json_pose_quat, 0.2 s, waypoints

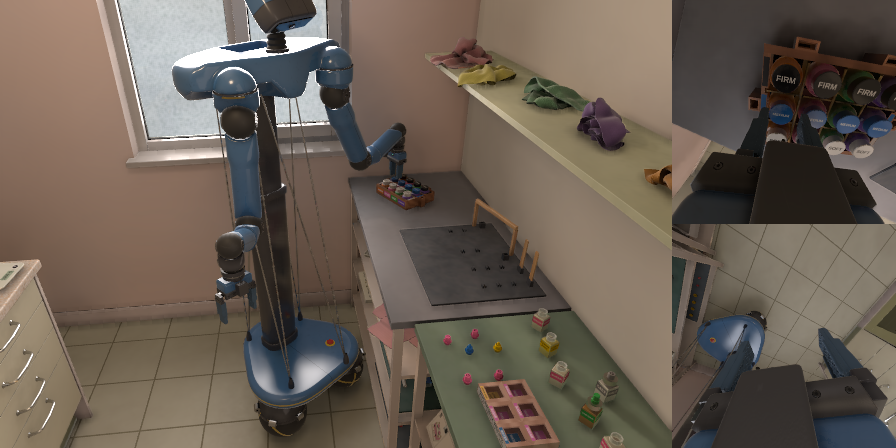R 336 -470 992, 5 -5 -100, 0 -100 5, 94. L 11 698 953, 0 0 -100, 97 -24 0, 42. Base. Camera 1359 -1067 1947, -61 61 -50, 71 70 -2
{"right": {"position": [0.336, -0.470, 0.992], "rotation": [0.024, 0.999, 0.000, 0.026], "gripper": 0.094}, "left": {"position": [0.011, 0.698, 0.953], "rotation": [0.001, 0.789, 0.615, -0.002], "gripper": 0.042}, "base": [0.000, 0.000, 0.000]}

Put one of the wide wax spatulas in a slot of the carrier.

{"left": {"position": [0.037, 0.697, 0.982], "rotation": [-0.008, 0.788, 0.615, 0.013]}}
